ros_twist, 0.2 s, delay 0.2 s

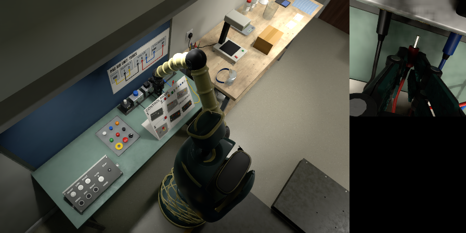R 655 -315 61, -1 1 -100, -6 -100 0, 12. Base. Camera -24 521 1603, 25 -42 -87, -78 -62 8

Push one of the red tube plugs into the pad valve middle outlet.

twist: {linear: {x: 0.023, y: 0.001, z: 0.002}, angular: {x: -0.01, y: 0.05, z: 0.00}}
gripper: {position: 0.000}
cmd_vel: {linear: {x: 0.000, y: 0.000}, angular: {z: 0.00}}
